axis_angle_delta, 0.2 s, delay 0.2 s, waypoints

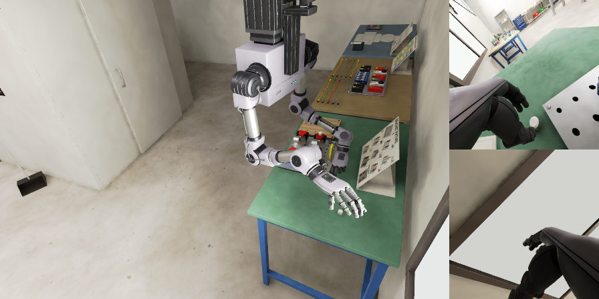R 535 -313 405, 51 -19 -84, 85 -7 53, 96, tips 15 -12 123, 26 105 124, 5 106 125, -16 106 122, -40 102 103. L 274 221 34, 0 0 -100, -25 97 0, 38, tips 15 -20 124, 23 -73 126, 5 -73 125, -11 -40 66, -27 -38 59. Base. Camera 728 -955 1152, -62 51 -60, 70 70 -13

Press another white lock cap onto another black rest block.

right position: 0.0 -0.1 0.0; rotation: 0.77 0.27 0.58 0.1
left position: 0.0 0.0 -0.6; rotation: 0.19 -0.96 -0.20 0.4; gripper: 3.9; thumb: 0.0 0.0 0.0; index: 0.0 0.0 0.0; middle: 0.0 0.0 0.0; ring: 0.0 0.0 0.0; little: 0.0 0.0 -0.1
base: 0.0 -0.1 0.0
